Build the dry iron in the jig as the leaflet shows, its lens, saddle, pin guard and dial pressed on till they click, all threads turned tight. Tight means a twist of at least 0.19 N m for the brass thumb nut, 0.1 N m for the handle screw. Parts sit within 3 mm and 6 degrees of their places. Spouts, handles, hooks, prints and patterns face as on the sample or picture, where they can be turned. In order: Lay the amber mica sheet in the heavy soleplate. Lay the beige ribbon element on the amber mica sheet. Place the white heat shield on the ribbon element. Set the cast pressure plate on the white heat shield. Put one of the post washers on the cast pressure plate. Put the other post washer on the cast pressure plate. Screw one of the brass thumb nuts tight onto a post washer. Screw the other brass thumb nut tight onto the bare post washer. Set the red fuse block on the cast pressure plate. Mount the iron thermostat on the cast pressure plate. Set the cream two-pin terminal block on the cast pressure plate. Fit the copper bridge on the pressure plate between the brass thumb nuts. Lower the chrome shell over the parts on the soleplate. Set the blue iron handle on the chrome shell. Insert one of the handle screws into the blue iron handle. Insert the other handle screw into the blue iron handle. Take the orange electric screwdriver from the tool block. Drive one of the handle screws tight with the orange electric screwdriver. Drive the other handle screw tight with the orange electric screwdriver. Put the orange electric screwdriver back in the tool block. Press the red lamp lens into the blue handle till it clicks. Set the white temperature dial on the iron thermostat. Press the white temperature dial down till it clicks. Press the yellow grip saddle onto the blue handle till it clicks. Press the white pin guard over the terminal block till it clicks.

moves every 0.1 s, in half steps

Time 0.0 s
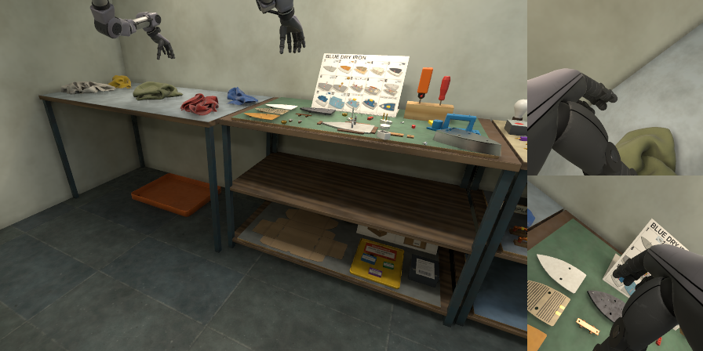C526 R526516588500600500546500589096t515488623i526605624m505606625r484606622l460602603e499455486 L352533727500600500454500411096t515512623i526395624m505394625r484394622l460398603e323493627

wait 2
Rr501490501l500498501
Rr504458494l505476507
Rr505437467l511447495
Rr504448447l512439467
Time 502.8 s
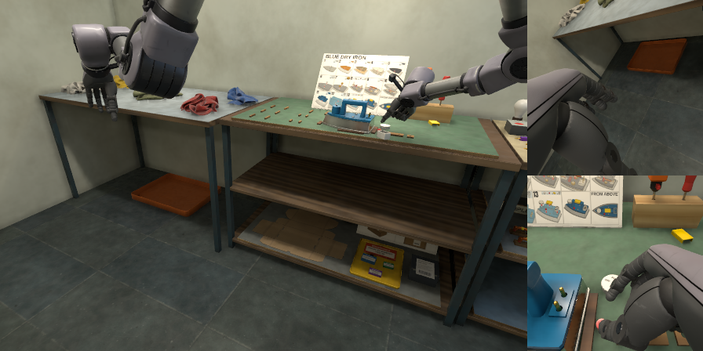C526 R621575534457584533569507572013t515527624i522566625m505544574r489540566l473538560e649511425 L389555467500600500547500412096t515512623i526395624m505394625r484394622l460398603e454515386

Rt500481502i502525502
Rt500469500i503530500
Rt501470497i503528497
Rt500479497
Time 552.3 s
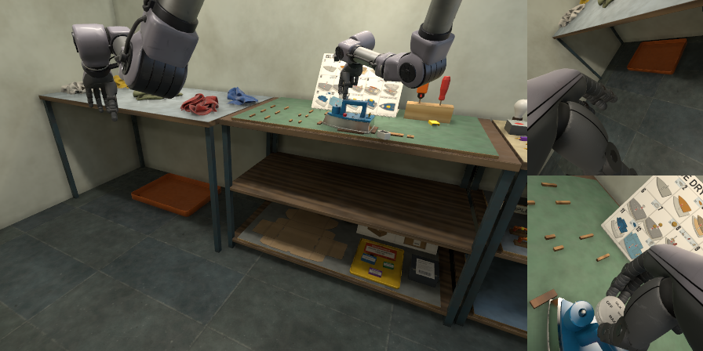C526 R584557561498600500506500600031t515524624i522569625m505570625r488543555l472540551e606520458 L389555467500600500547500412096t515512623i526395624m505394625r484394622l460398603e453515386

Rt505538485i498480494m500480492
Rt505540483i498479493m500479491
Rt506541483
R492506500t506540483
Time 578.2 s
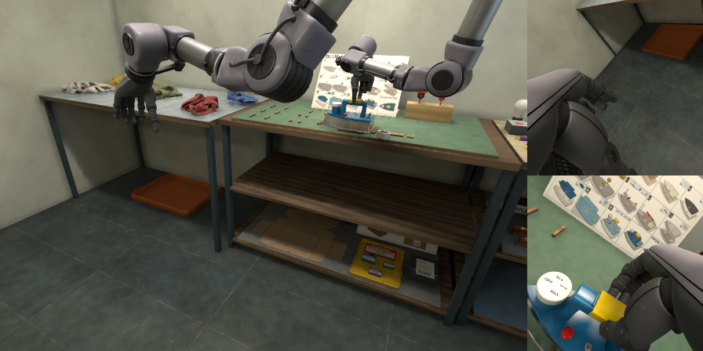C526 R594560552497600504547498588025t514526623i522566624m505566623r488543556l472540551e628528461 L424555440500600500568500426096t515512623i526395624m505394625r484394622l460398603e507515378

R500534494
R500534494
R500534494
hold
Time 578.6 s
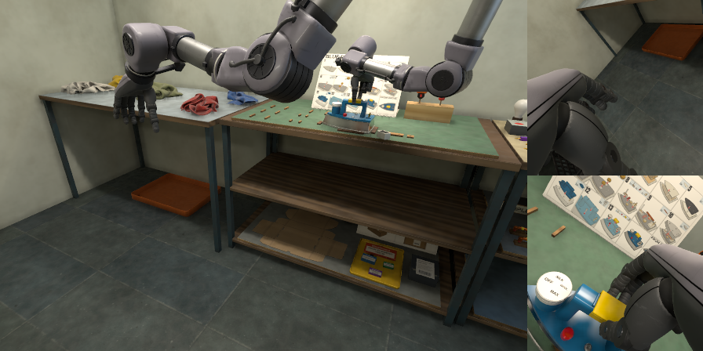C526 R594560552497600504547498588025t514526623i522566624m505566622r488543556l472540551e628528461 L424555440500600500568500426096t515512623i526395624m505394625r484394622l460398603e507515378

Rm500479491
R500532494
R500522494
R500514494
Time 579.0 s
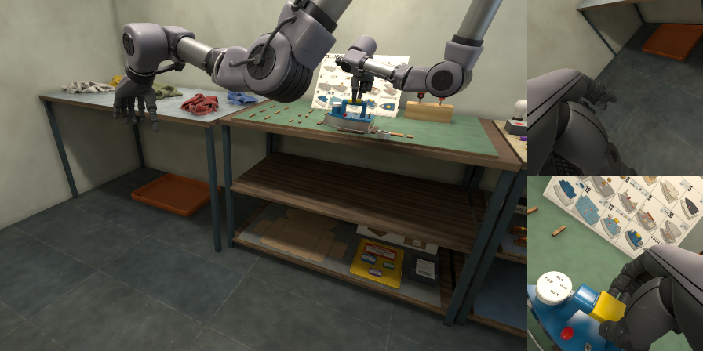C526 R594560552497600504547498588025t514526623i522566624m505566622r488543556l472540551e628528461 L424555440500600500568500426096t515512623i526395624m505394625r484394622l460398603e507515378

R500508494
R499504496t506540483i499482494m500483494
R499502496t501514496i499493498m500494498
Rt500499500i500499500m500499500
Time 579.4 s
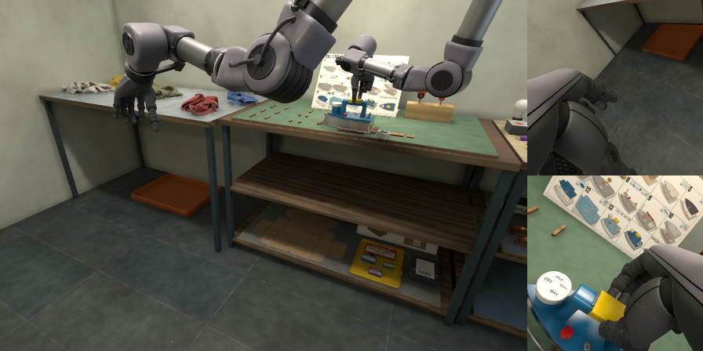C526 R594560552498600503547498588027t514526624i522567624m505567623r488543556l472540551e628528461 L424555440500600500568500426096t515512623i526395624m505394625r484394622l460398603e507515378

Ri500500499m500500499
Rt500499500i500500499
Rm500500499
Rt500497500i500502501m500502500
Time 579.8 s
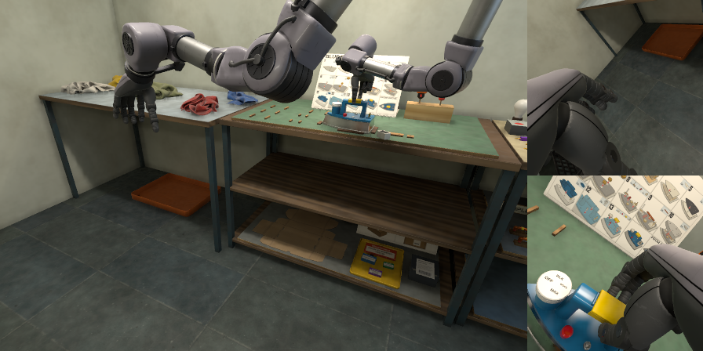C526 R594560552497600503547499588030t514524624i523569624m505569623r488543556l472540551e628528461 L423555440500600500568500426096t515512623i526395624m505394625r484394622l460398603e507515378

Rt500496499i500503500m500503500
R499500498i500503500m500503500
R501484498t500498500i500502500
R504464499i500500501
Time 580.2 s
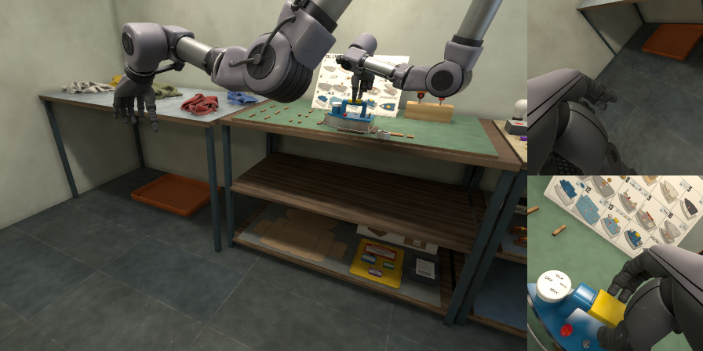C526 R594559551497600503547499588037t514520623i523573624m505573623r488543556l472540551e628528461 L423555439500600500568500426096t515512623i526395624m505394625r484394622l460398603e507515378

R507456498i500499500m500499500
R510456495t500499500i500500501m500500501r500498504l500499503
R510468495t501500501m500501502r500499505l501498505
R507480498m500501502r500499505l501498506
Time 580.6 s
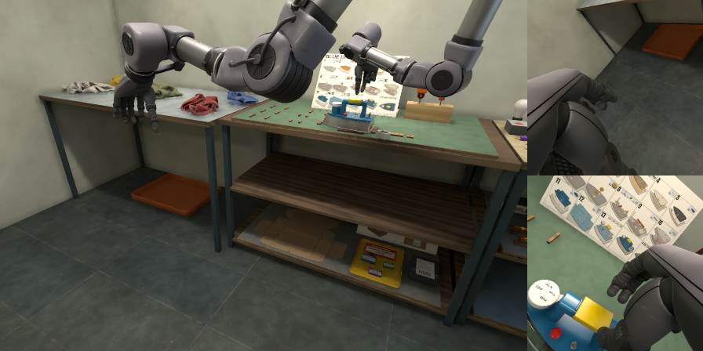C526 R596550550497600503547499588039t514519624i523573625m505573624r488542560l473539555e628528462 L423555440500600500568500426096t515512623i526395624m505394625r484394622l460398603e507515378

R502492499r500499506l500499505
R500496500l500499503
Rr500499504l500500502
Rr500499502
Rl500500501
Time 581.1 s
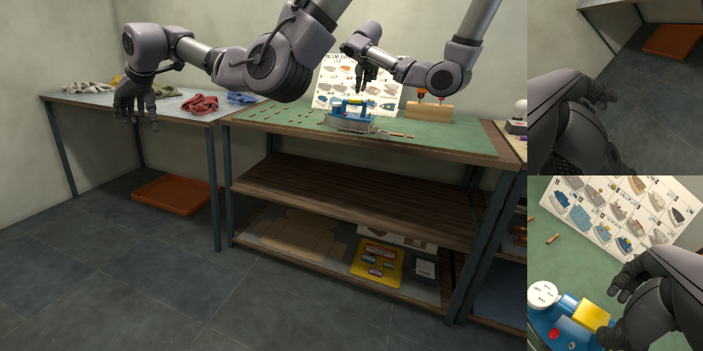C526 R596549550497600503547499588038t515520624i523573626m505573625r489540566l473538559e628528462 L423555440500600500568500426096t515512623i526395624m505394625r484394622l460398603e507515378

hold
R503500497500498500500t500499500i500502500m500502500
R513500485500494500500t500495500i501506500m500505500
R526500468500486500500t500493500i501508500m500508500
R543500446501474498500
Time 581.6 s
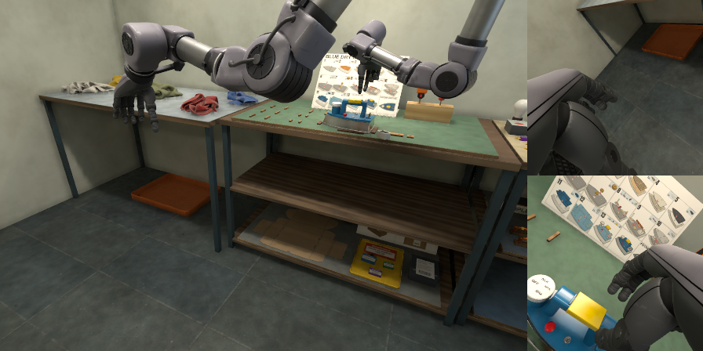C526 R598549547497600503542499591047t515516624i523578626m505578625r489540566l473538560e632529459 L423555440500600500568500426096t515512623i526395624m505394625r484394622l460398603e507515378

R556502431499464498500t500496500
R565508419499454498500
R565516419498448499500
R557538427498446499500
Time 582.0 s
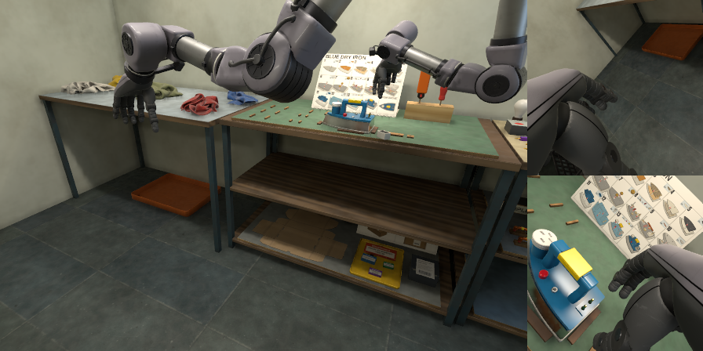C526 R611550531499600501512499599054t515512624i524581626m505581625r489540566l473538560e656527444 L423555439500600500568500426096t515512623i526395624m505394625r484394622l460398603e507515378

R547562439499448498500
R534574454498454499500
R524576467498462499500
R519566478500470500500
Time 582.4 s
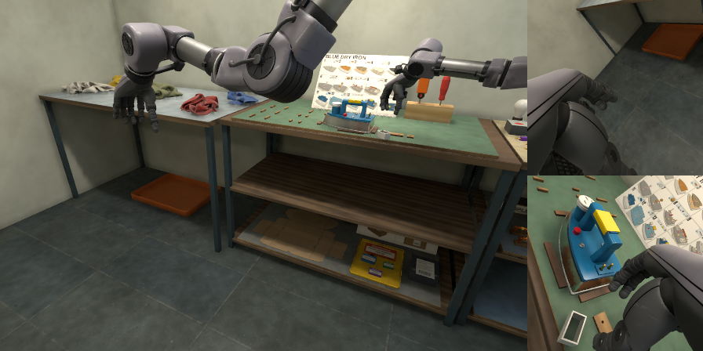C526 R619564521500600500478500597054t515512624i524581626m505581625r489540566l473538560e678517435 L424555439500600500568500426096t515512623i526395624m505394625r484394622l460398603e507515378

R513552485500480500500
R509534490500488500500
R504520495500494500500
R503510497
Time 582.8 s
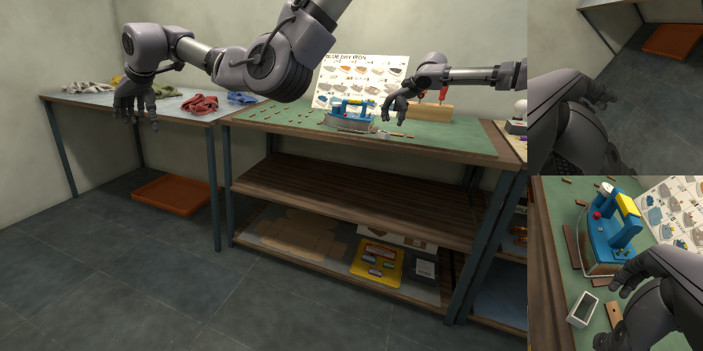C526 R621572518500600500467500594054t515512624i524581626m505581625r489540566l473538560e682515434 L423555440500600500568500426096t515512623i526395624m505394625r484394622l460398603e507515378

R501506498
hold
hold
hold
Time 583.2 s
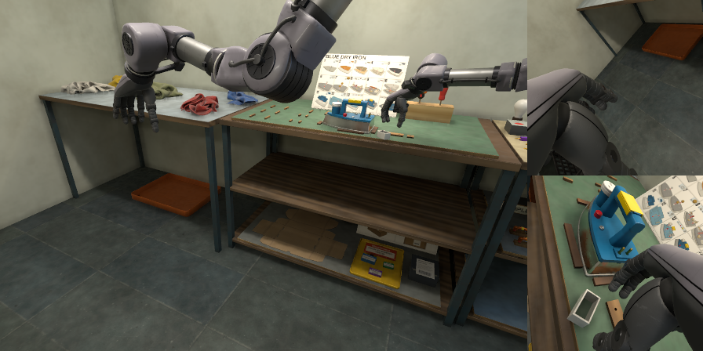C526 R621573518500600500467500594054t515512624i524581626m505581625r489540566l473538560e682515433 L423555440500600500568500426096t515512623i526395624m505394625r484394622l460398603e507515378

R487510500
R475522501498498499500
R468530501
R475532501
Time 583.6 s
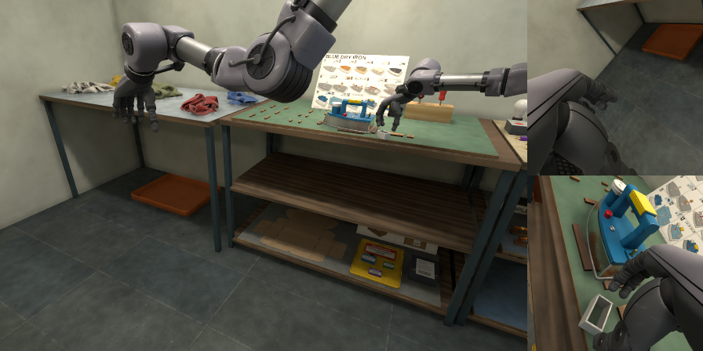C526 R617577518500600499466501594054t515512624i524581626m505581625r489540566l473538560e675518432 L423555439500600500568500426096t515512623i526395624m505394625r484394622l460398603e507515378

R485530500
R494526500
R500520500
R502516501
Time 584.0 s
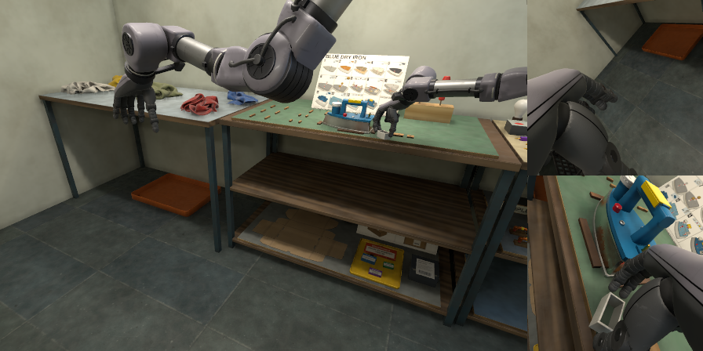C526 R615583518500600499466501594054t515512624i524581626m505581625r489540566l473538560e671520431 L423555440500600500568500426096t515512623i526395624m505394625r484394622l460398603e507515378

hold
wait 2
Rt500505500i500497500m500497500
Rt500508500i499493500m500493500
Rt500511500i499490500m500490500
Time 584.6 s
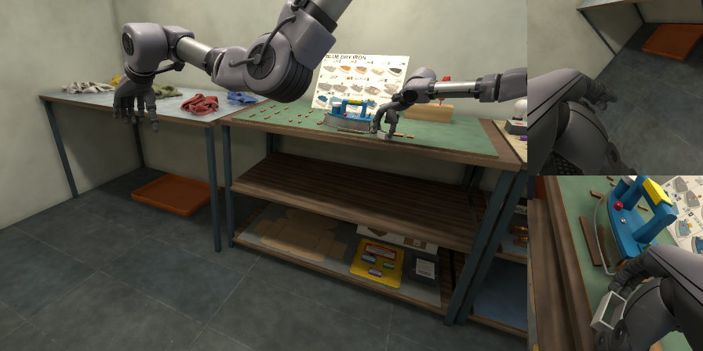C526 R615583518500600499466501594047t515516624i523578626m505579625r489540566l473538560e671520431 L423555440500600500568500426096t515512623i526395624m505394625r484394622l460398603e507515378

Rt500510500i499490500m500489500
Rt501513498i500494499m500495499r500500499l500500499
Rt504534489i499485496m500487495r500500497l500500497
R500502500t507551475i498476492m500478490
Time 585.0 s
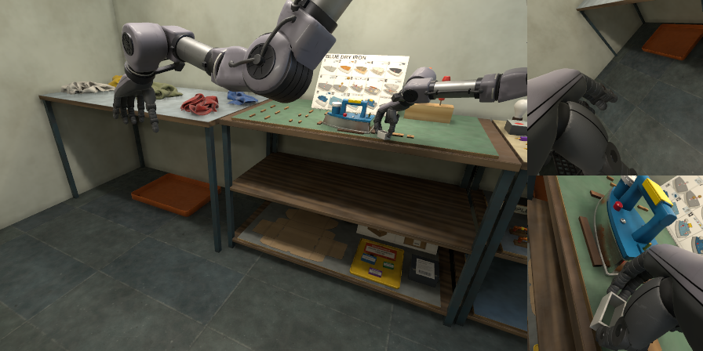C526 R615583518500600499466501594039t515520625i523573626m505573626r489540565l473538559e671520431 L423555440500600500568500426096t515512623i526395624m505394625r484394622l460398603e507515378

Rt506550474i498474491m500476489r500500497
R500496500t507551473i497470489m500472488r500500497l500500498
R500486500l500500498
R500474500r500500497l500500498
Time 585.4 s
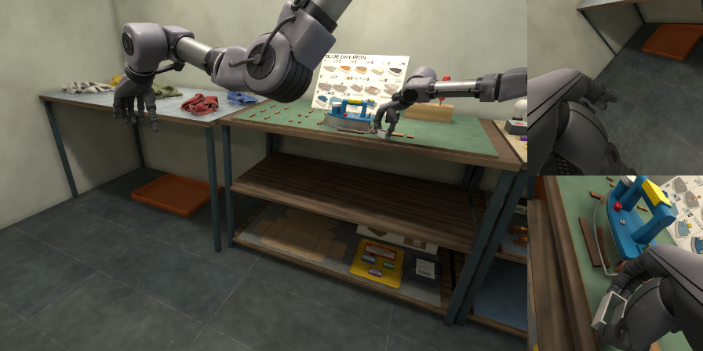C526 R615583518500600499466501594036t514523624i523573625m505574625r489540561l473538556e671520431 L423555440500600500568500426096t515512623i526395624m505394625r484394622l460398603e507515378

R500466500t508548476i498472491m500474489r500501497l500500498
R500468500t507543481i498476493m500477491l500501498
R500478500t506538485i498479494m500480493r500501498l500501498
R500488500t505534488i498481495m500482494r500501498l500501498
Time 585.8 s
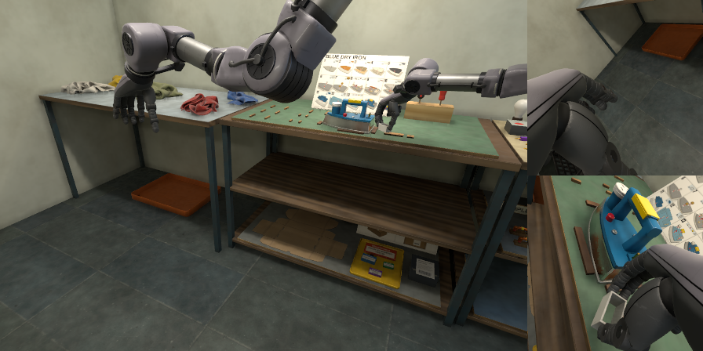C526 R615576518500600500466500594036t514522624i523573625m505574625r488541558l473538553e673519431 L423555440500600500568500426096t515512623i526395624m505394625r484394622l460398603e507515378

Rt505532489i499482495m500483494
R499498502t504530490i499482496m500484495r500501499l500501499
Rr500501499l500501499
Rt505541483i498477493m500479492
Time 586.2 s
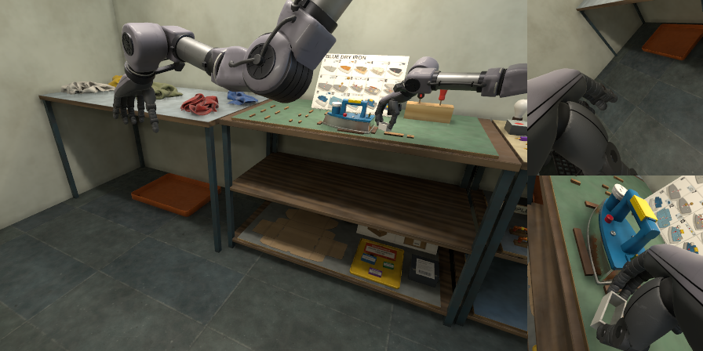C526 R615576518500600499466501594037t515522624i523574626m505574625r488542556l472539551e673519432 L423555440500600500568500426096t515512623i526395624m505394625r484394622l460398603e507515378

Rt506547478i498473491m500475490l500501499
Rt507549477i498472491
R499490502499506502500t507549476m500474489
R497476510499516502500
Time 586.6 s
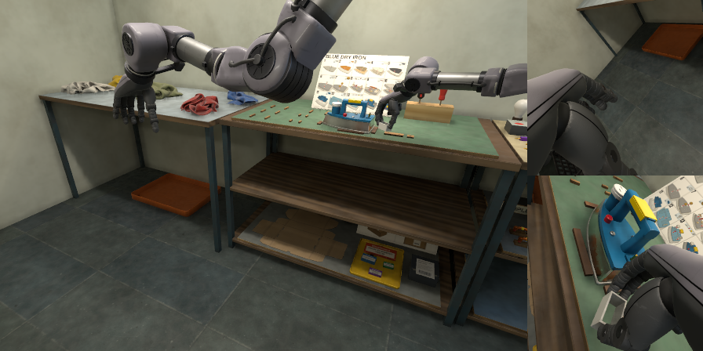C526 R615575518500600499468501595036t514522624i523573625m505573625r488543556l472540551e673519432 L423555440500600500568500426096t515512623i526395624m505394625r484394622l460398603e507515378

R496460520500530500500t507547478i498474492m500476490
R496448528501546498500t507545480m500477491
R493446538501558498500t507543482i498476493
R492458550500562500500t506541483i498478493m500479492
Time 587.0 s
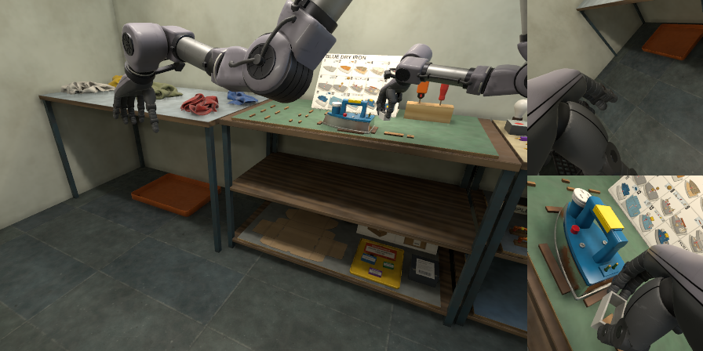C526 R614565524499600499497501600036t514522624i523573625m505573625r488543556l472540551e665523435 L423555439500600500568500426096t515512623i526395624m505394625r484394622l460398603e507515378

R491474560500562500500t506539485i498479494m500480493
R491490558501554498500t506538485
R493496552501544498500
R493500546501536498500
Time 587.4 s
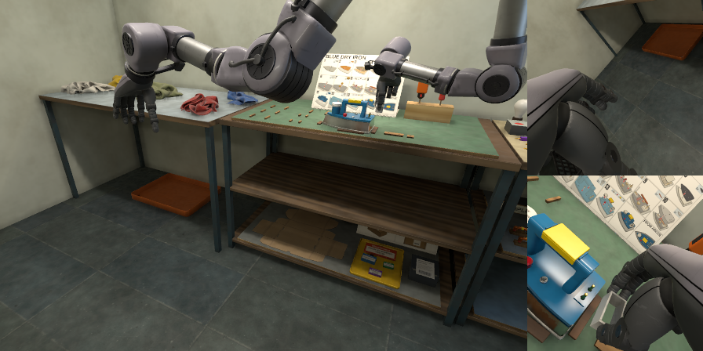C526 R612562536499600500536501593036t515522624i523573625m505573625r488543556l472540551e651528447 L423555440500600500568500426096t515512623i526395624m505394625r484394622l460398603e507515378

R495500538501526498500t505540484i498478494m500480492
R495500524500516500500t505542483i498477493m500479492
R499500512500508500500
R500500506
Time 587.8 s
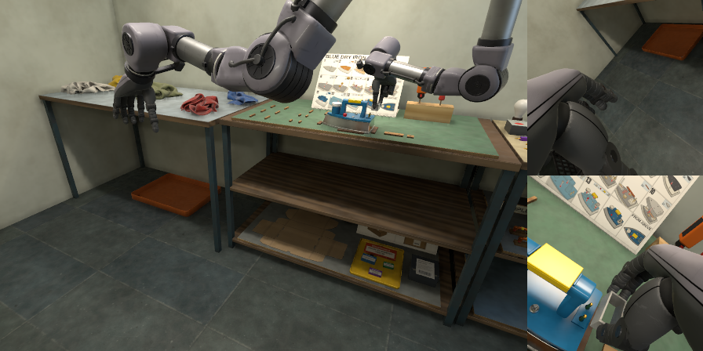C526 R612562541499600500549500587036t515522624i523573625m505573625r488543556l472540551e646529453 L423555440500600500568500426096t515512623i526395624m505394625r484394622l460398603e507515378

hold
hold
hold
R490506505t505541483
R480512513
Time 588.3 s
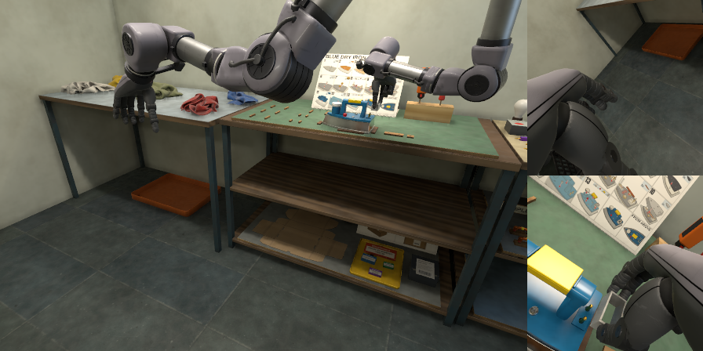C526 R611562542499600500549500587036t515522624i523573625m505573625r488543556l472540551e645529454 L424555439500600500568500426096t515512623i526395624m505394625r484394622l460398603e507515378

R478518512500498500500
R485522508
R495524503
R498520501
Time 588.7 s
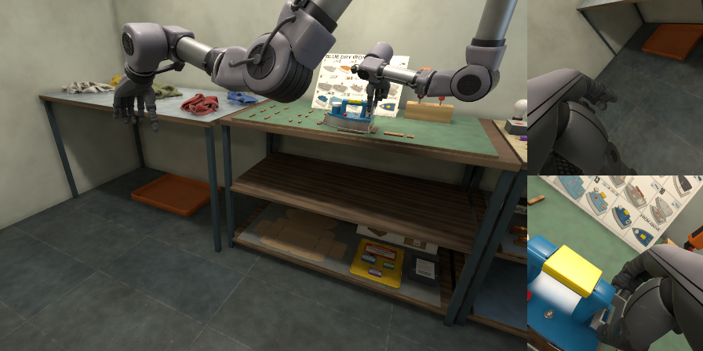C526 R608567544500600500548500588036t515522624i523573625m505573625r488543556l472540551e642529455 L423555439500600500568500426096t515512623i526395624m505394625r484394622l460398603e507515378

R500516500
R500512500
R500508500
R500504500
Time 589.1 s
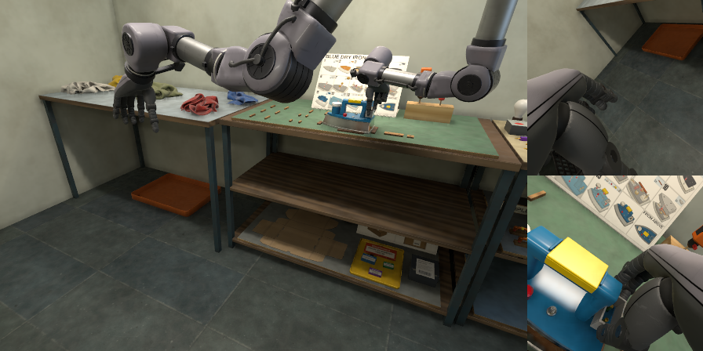C526 R608569544500600500548500588036t515522624i523573625m505573625r488543556l472540551e642529454 L424555440500600500568500426096t515512623i526395624m505394625r484394622l460398603e507515378

R500502500500498500500
hold
R499500502500498500500
R499500502500498500500
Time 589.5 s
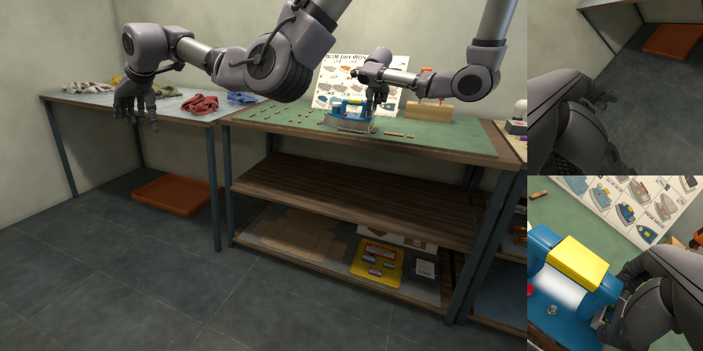C526 R608570544500600500547500588036t515522624i523573625m505573625r488543556l472540551e642529454 L423555440500600500568500426096t515512623i526395624m505394625r484394622l460398603e507515378

hold
hold
R498502499
hold
